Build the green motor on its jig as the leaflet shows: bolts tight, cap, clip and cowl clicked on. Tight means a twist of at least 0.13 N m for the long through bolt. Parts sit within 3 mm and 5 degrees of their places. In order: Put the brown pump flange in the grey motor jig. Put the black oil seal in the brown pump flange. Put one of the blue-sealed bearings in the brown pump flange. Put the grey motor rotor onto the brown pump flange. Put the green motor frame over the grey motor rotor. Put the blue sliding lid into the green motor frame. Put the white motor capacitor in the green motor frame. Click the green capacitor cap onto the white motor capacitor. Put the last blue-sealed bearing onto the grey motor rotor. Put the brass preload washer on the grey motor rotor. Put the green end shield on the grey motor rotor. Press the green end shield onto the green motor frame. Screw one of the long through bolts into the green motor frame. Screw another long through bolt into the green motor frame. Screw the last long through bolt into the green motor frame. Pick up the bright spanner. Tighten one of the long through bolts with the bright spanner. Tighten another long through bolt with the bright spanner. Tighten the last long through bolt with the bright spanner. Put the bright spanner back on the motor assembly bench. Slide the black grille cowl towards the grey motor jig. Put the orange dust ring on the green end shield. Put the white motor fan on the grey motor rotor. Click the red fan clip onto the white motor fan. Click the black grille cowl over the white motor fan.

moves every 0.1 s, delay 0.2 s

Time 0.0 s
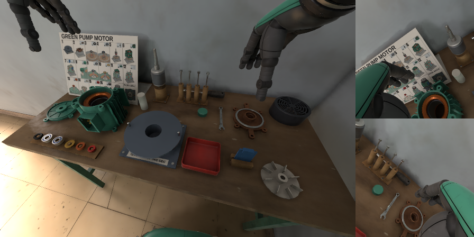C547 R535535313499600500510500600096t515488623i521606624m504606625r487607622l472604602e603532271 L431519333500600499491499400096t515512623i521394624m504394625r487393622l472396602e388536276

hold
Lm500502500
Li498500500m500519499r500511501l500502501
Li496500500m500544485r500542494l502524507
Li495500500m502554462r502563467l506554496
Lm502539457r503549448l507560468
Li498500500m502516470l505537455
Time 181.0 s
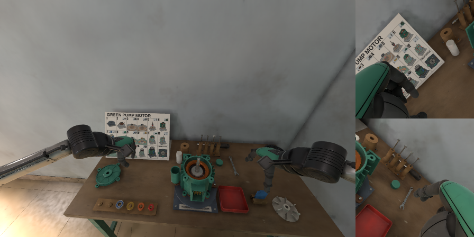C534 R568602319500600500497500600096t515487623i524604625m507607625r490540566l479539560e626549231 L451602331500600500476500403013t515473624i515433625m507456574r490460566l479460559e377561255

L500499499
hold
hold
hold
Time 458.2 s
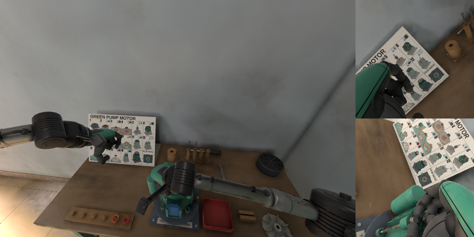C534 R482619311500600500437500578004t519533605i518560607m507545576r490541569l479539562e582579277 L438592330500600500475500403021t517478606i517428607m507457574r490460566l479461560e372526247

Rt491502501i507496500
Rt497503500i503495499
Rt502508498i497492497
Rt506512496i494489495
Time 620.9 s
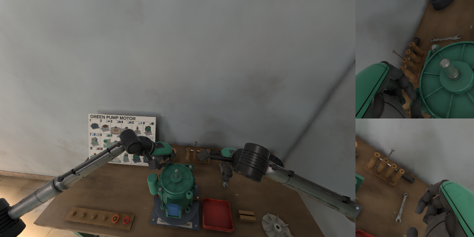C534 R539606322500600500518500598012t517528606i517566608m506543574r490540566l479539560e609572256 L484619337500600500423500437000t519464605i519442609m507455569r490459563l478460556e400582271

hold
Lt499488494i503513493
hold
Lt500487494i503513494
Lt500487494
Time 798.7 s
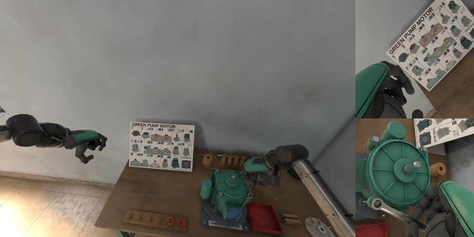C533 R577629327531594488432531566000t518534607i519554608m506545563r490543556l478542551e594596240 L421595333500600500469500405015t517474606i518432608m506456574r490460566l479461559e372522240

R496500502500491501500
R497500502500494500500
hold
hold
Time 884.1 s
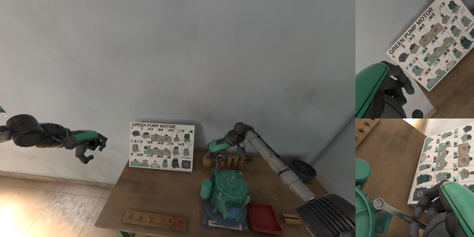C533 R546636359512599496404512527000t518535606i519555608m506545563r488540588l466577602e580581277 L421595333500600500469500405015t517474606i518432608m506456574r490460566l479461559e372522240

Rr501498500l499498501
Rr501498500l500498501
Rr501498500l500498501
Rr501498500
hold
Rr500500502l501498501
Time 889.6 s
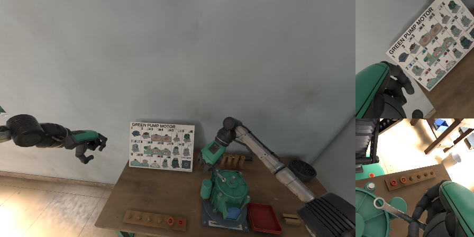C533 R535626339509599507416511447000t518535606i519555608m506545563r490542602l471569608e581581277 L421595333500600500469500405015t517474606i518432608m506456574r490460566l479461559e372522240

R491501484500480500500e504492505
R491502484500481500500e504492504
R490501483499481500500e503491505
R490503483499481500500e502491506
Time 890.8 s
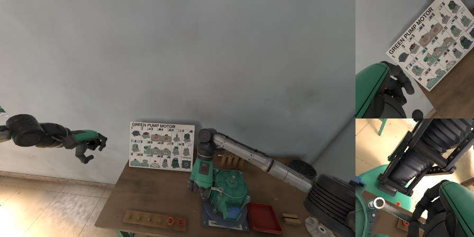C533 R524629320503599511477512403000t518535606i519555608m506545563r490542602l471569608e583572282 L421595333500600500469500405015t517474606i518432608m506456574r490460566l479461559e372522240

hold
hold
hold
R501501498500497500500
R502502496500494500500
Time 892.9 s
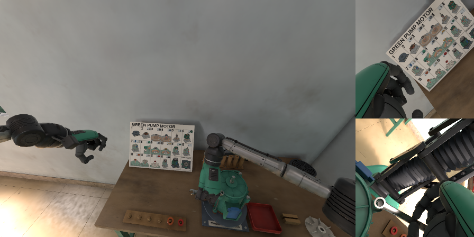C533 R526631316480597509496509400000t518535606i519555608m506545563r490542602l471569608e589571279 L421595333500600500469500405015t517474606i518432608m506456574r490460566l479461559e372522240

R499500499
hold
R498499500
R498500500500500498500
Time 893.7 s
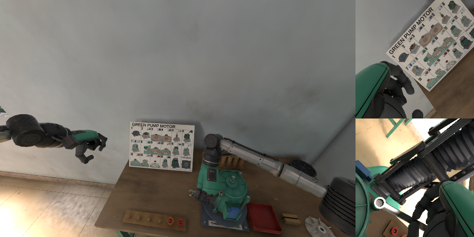C533 R525632316484598510496509400000t518535606i519555608m506545563r490542602l471569608e587571280 L421595333500600500469500405015t517474606i518432608m506456574r490460566l479461559e372522240

R498504500501500491500
R499504500501500492500
R499503499501500494500
R500502499500500496500
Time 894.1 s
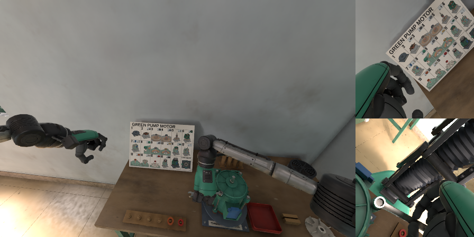C533 R525634316495599510498510401000t518535606i519555608m506545563r490542602l471569608e583571282 L421595333500600500469500405015t517474606i518432608m506456574r490460566l479461559e372522240

R500501500
R500501500500500499500
hold
hold
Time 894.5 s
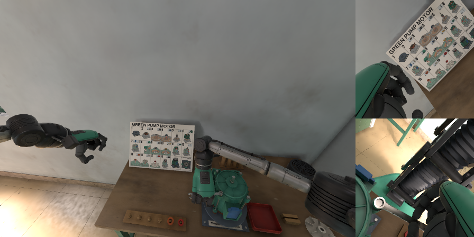C533 R525635316500599511498511401000t518535606i519555608m506545563r490542602l471569608e582571283 L421595333500600500469500405015t517474606i518432608m506456574r490460566l479461559e372522240

hold
R500500501500502500500
R500500502500504501500
R500500504500508501500
R500500506500511501500
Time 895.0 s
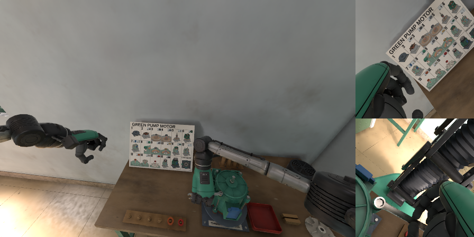C533 R525635316501599511498511401000t518535606i519555608m506545563r490542602l471569608e582571283 L421595333500600500469500405015t517474606i518432608m506456574r490460566l479461559e372522240

R500500508500513500500
R501499508500514500500
R501499508500515500500
R501500508500515500500
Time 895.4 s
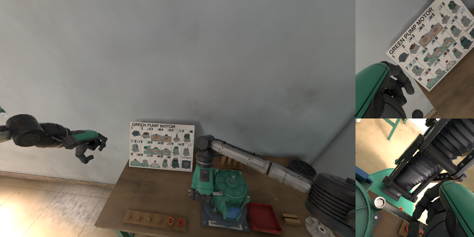C533 R525635319501599511484511402000t518535606i519556608m506545563r490542602l471569608e583571283 L421595333500600500469500405015t517474606i518432608m506456574r490460566l479461559e372522240

R502500509500515500500
R502500508500515500500e505498499
R502499508501514500500
R502500506501512500500
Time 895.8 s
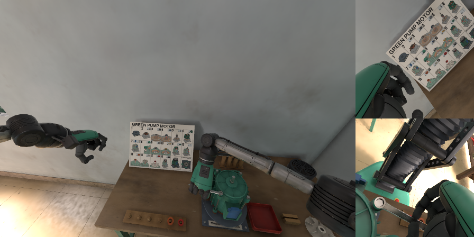C533 R526635322504599510461510408000t518535606i519556608m506545563r490542602l471569608e584572282 L421595333500600500469500405015t517474606i518432608m506456574r490460566l479461559e372522240

R501499504500507501500
hold
hold
hold
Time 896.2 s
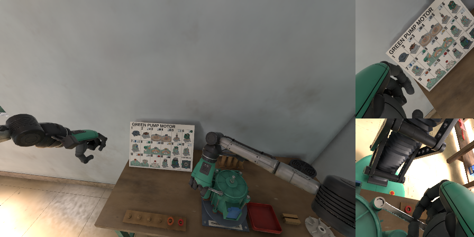C533 R526635324505599509449511415000t518535606i519556608m506545563r490542602l471569608e585571281 L421594333500600500469500405015t517474606i518432608m506456574r490460566l479461559e372522240

R501500503500506500500
R503500506500512500500
R505500508500516500500
R505500508500516500500
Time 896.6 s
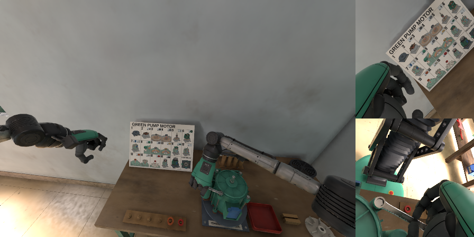C533 R527635325505599509445510417000t518535606i519556608m506545563r490542602l471569608e586572280 L421594333500600500469500405015t517474606i518432608m506456574r490460566l479461559e372522240

R505500507500516500500
R505500507500515500500
R506500507500515500500
R506500506500514500500
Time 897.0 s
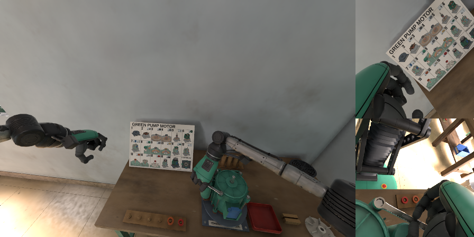C533 R529635328507599507428510432000t518535606i519556608m506545563r490542602l471569608e589572278 L421594333500600500469500405015t517474606i518432608m506456574r490460566l479461559e372522240

R504500505500510500500
hold
R501500501
hold
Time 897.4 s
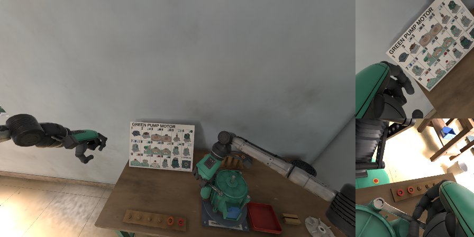C533 R531635330508599506418510444000t518536606i519556608m506545563r490542602l471569608e591573277 L421594333500600500469500405015t517474606i518432608m506456574r490460566l479461559e372522240

hold
R502500502500504500500
R504500503500508500500
R506500504500511500500
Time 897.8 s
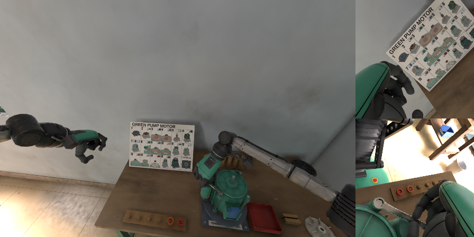C533 R531635330508599506417510445000t518536606i519556608m506545563r490542602l471569608e592573276 L421594333500600500469500405015t517474606i518432608m506456574r490460566l479461559e372522240

R506501504500511500500
hold
R503501503r500501502l502501500
R503501503l502499500
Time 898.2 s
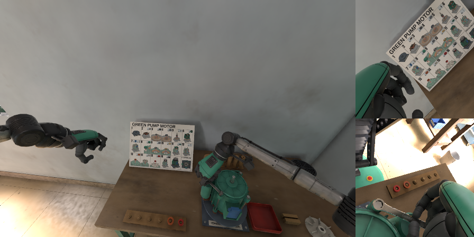C533 R532635331509600505410510457000t518536605i519557608m506545563r489542602l471569608e594573275 L421594333500600500469500405015t517474606i518432608m506456574r490460566l479461559e373522241

hold
Rr500501502l501500500
Rl501501500
R503501502500501499500i500496498
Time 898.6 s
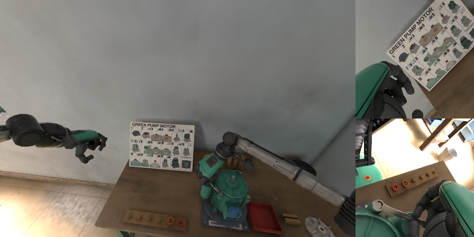C533 R532635331509600505410510458000t518537605i519558609m506545562r489542603l473569608e594573275 L421594333500600500469500405015t517474606i518432608m506456574r490460566l479461559e373522241

Ri500497499r500501502l500501501
hold
Rr500500501l499501501
Rr500500501l499502500
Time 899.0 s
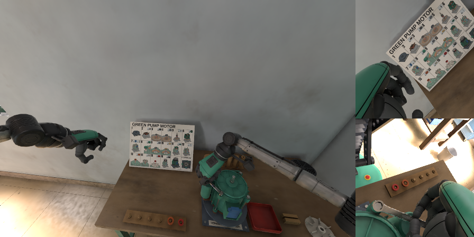C533 R532635331509599505410510458000t519539604i518558609m506545563r489543606l474570609e594573275 L421594333500600500469500405015t517474606i518432608m506456574r490460566l479461559e373522241

R501500501500500500500l499503500
Ri500498499
R501501501r500500501
hold
Rr500501502
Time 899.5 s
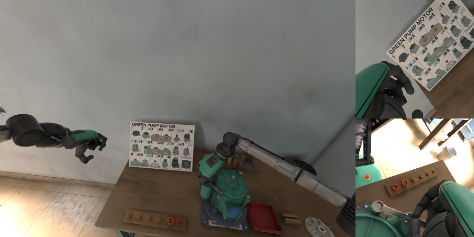C533 R532635331509599505410510459000t519539604i518558610m506545563r489543606l473573609e594573274 L421594333500600500469500405015t517474606i518432608m506456574r490460566l479461559e372522240

R500501501500498500500r500502502
R499502501500493499500i500499499r500503502
R498503500500488499500r499503503
R496502498499486499500r499504503
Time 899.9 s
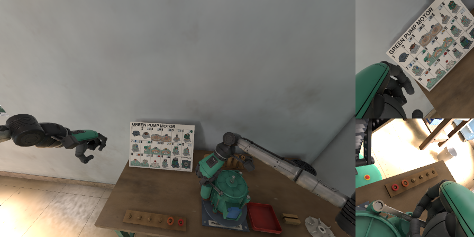C533 R532635331509599506411510456000t519539604i518558610m506545563r489543607l473573609e594573275 L421594333500600500469500405015t517474606i518432608m506456574r490460566l479461559e372522241

R496501497499487500500
R497500498500492500500r499504503
Rr500500501
hold
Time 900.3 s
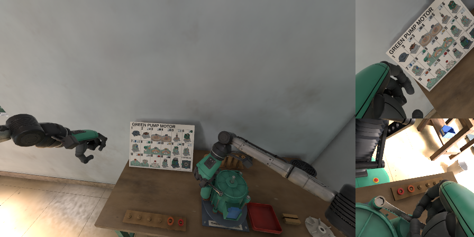C533 R531636330508599507419511442000t519539604i518558609m506545563r488547610l473573609e591573277 L421595333500600500469500405015t517474606i518432608m506456574r490460566l479461559e372522240

Rr500499501
hold
Rr500500501
Rr500500501
R500497499
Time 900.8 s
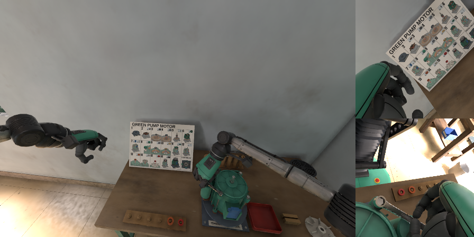C533 R530636330508599507420511442000t519539604i518557609m506545563r488547612l473573609e590573277 L421594333500600500469500405015t517474606i518432608m506456574r490460566l479461559e372522240

R500494499r500501501
R500491500r500501501
R500489500r500501501
R500491500r500501501
Rr500501501
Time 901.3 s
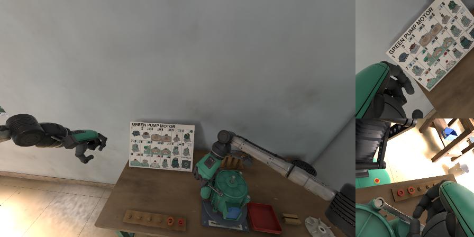C533 R530633330508599507420511442000t519539604i518557609m506545563r488548613l473573609e591572277 L421594333500600500469500405015t517474606i518432608m506456574r490460566l479461559e372522240

hold
Rr500500501
Rr500500501
Rt498494503i500504499m500499509r502489482l504478491
Rt497489504i499508499r502491456l507464466
Rr501496460l506471456
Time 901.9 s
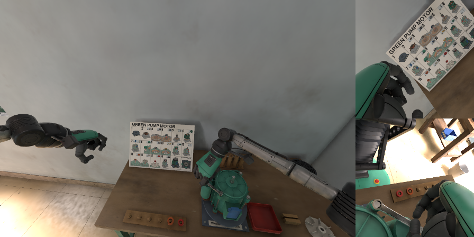C533 R530632330508599507420511442000t519539604i518557609m506545563r488549615l473573609e591572277 L421594333500600500469500405015t517474606i518432608m506456574r490460566l479461559e372522240

Rt499494501m500500505r500502478l502490467
Rt500498499l500501484
Rm500500502r500500498l500501495
Rt501500500r500501496l500501497
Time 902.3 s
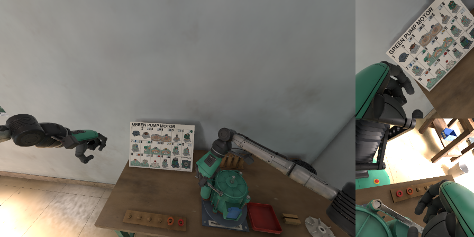C533 R530632330508599507420511442011t516529607i517565608m507544572r490540571l479538566e591572277 L421594333500600500469500405015t517474606i518432608m506456574r490460566l479461559e372522240

Rt501500500
Rr500500498
hold
hold
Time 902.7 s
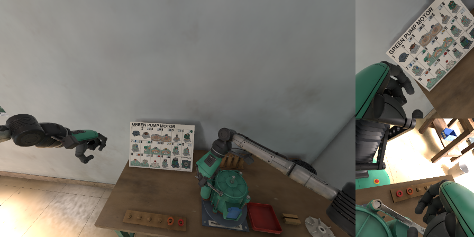C533 R530632330508599507420511442012t517528607i517566608m507544574r490540566l479539560e591572277 L421594333500600500469500405015t517474606i518432608m506456574r490460566l479461559e372522240

R500504500495499496500
R499508501490499492500
R498510501489499491500
R499509501492499493500
R500508500
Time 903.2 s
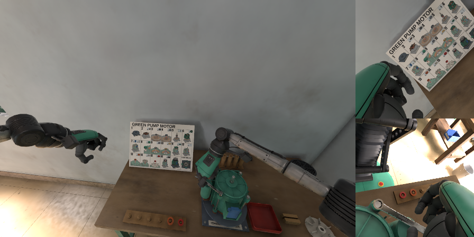C533 R530634330515599498421511440012t517528606i517566608m507544574r490540566l479539560e585572282 L421594333500600500469500405015t517474606i518432608m506456574r490460566l479461559e372522240

R501507499
R501506499
R500504500
hold
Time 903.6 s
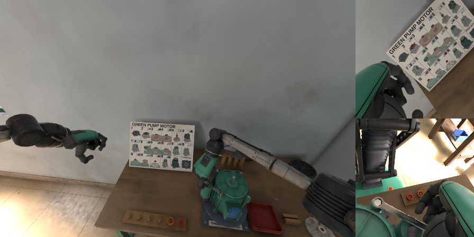C533 R531637329519598494422511439012t517528606i517566608m507544574r490540566l479539560e582572282 L421595333500600500469500405015t517474606i518432608m506456574r490460566l479461559e372522240

hold
hold
hold
hold
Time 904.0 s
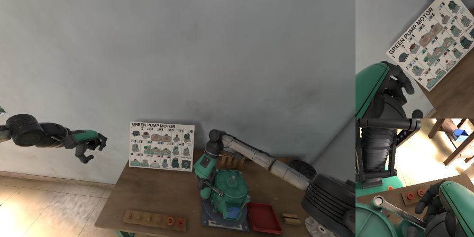C533 R530638329519598494422512439012t517528606i517566608m507544574r490540566l479539560e582572283 L421595333500600500469500405015t517474606i518432608m506456574r490460566l479461559e372522240

R501499499t500505500i501495500
R501499499
Ri500495500
R500500499t500502500i500495500
Ri500495500
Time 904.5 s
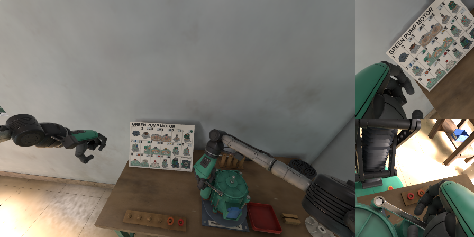C533 R531638329519598494422512439005t517532607i518561608m507544574r490540566l479539560e582572282 L421594333500600500469500405015t517474606i518432608m506456574r490460566l479461559e372522240

Rt500502500i501495500
Rt500503500
Rt500503500i500500499
Rt500499499i500499499
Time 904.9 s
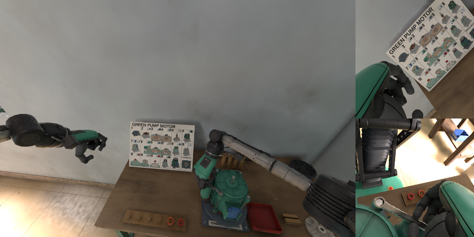C533 R531638329519598494422512439001t517535607i519556609m507544574r490540566l479539560e582572282 L421594333500600500469500405015t517474606i518432608m506456574r490460566l479461559e372522240

Rt500501498i500496498m500500499r500501499l500500499
Rt501502498i501494498m500500497r500500497l500500497
Ri501495498l501500497
Rt501504498i501495497m500500497r500500497
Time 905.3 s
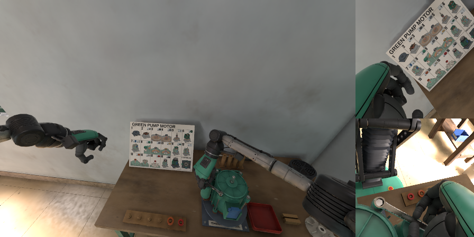C533 R531638329519598494422512439000t517535606i519556608m507544574r490540566l479539559e582572282 L421594333500600500469500405015t517474606i518432608m506456574r490460566l479461559e372522240

Ri501495497m500500497r500500497l501501498
Rm500500497r500500497l500500498
Rm500500497r500500497l500500498
Rm500500497r500500497l500500498
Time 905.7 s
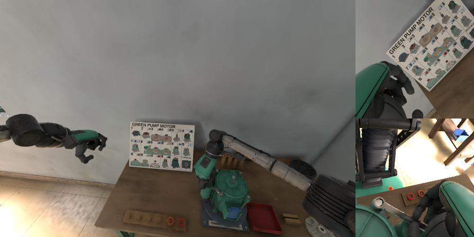C533 R531638329519598494422512439000t518535606i519555608m507544570r490540562l479540556e582572282 L421594333500600500469500405015t517474606i518432608m506456574r490460566l479461559e372522240

R500500500500498500500
R500499499500497500500m500500497r500501498l500501498
R499498499501496501500
R499498498502496502500
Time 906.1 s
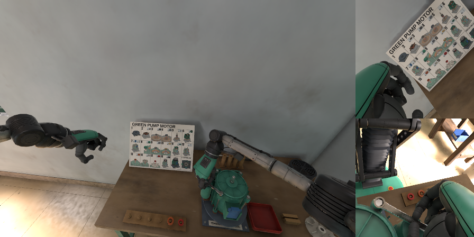C533 R530638329520598494423512437000t518535606i519555608m507544566r491540559l479540553e582572283 L421594333500600500469500405015t517474606i518432608m506456574r490460566l479461559e372522240

R499498498503497503500t500505498m500501498r499501499l500501499
R499497499503499503500
hold
Rr500501499
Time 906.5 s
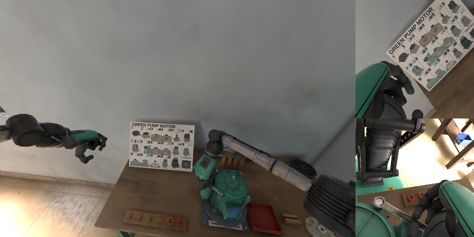C533 R530637329518598497425512435000t518535606i519555608m507544564r490541557l478541552e583572282 L421595333500600500469500405015t517474606i518432608m506456574r490460566l479461559e372522240

hold
hold
R500499500500500501500
R500498500
R500497500501500501500
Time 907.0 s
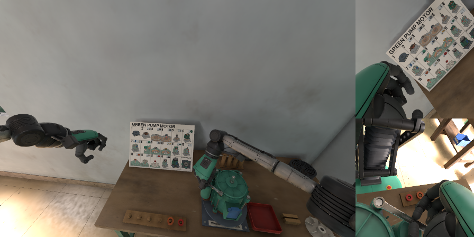C533 R530636329516599499425511435000t518535606i519555608m507545563r490542556l478542551e584572281 L421594333500600500469500405015t517474606i518432608m506456574r490460566l479461559e372522240

R500497500
R500497500501501501500
hold
hold
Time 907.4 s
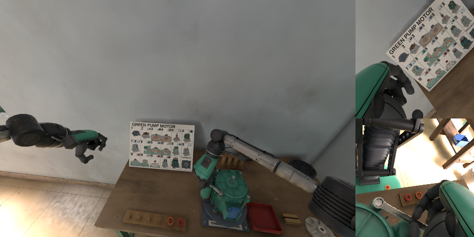C533 R530636329515599500425511435000t518535606i519555608m507545563r490542556l478542551e585572281 L421594333500600500469500405015t517474606i518432608m506456574r490460566l479461559e372522240

R500499500
hold
hold
hold
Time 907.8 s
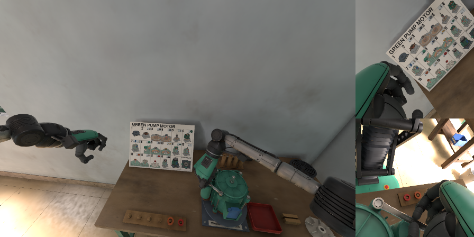C533 R530635329514599500424511436000t518535606i519555608m507545563r490542556l478542551e585572281 L421594333500600500469500405015t517474606i518432608m506456574r490460566l479461559e372522240

R501499500504500503500
R501499500507500506500
R501499499506500505500
hold
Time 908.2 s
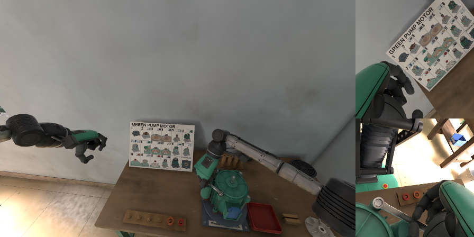C533 R530635329512599503424511436000t518535606i519555607m507545563r490542556l478542551e586572280 L421595333500600500469500405015t517474606i518432608m506456574r490460566l479461559e372522240

hold
hold
Rt501505497i501496499r500499502
hold
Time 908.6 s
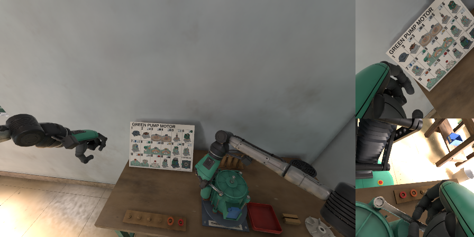C533 R530635329509599507424511436000t517535606i519555607m507545563r490542556l478542551e589573278 L421595333500600500469500405015t517474606i518432608m506456574r490460566l479461559e372522240

Rr499499502
Ri500496498r499500502
Rr499500502
Rr499500502
